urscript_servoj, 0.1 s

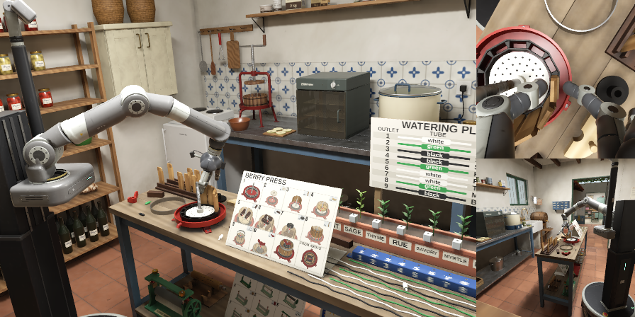R joints -18 62 20 66 -31 87 -78, 571 340 130, -37 3 -93, 7 100 0, 21, tips 0 -24 176, 30 122 159, 0 21 178, -30 122 159. Torso joints 837. Base. Camera 1025 -1343 799, -16 94 -30, 99 14 -8
servoj([-0.3070, 1.0754, 0.3526, 1.1447, -0.5427, 1.5151, -1.3681])
rq_move(219)
set_thumb([0.000, -0.024, 0.176])
set_index([0.030, 0.122, 0.159])
set_middle([0.000, 0.021, 0.178])
set_ring([-0.030, 0.122, 0.159])
set_torso([0.837])
set_base([0.000, 0.000, 0.0000])

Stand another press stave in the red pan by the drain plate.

servoj([-0.3060, 1.0344, 0.3551, 1.1481, -0.5504, 1.5599, -1.3821])
rq_move(218)
set_index([0.030, 0.124, 0.157])
set_ring([-0.030, 0.124, 0.157])
set_base([0.000, 0.000, 0.0002])
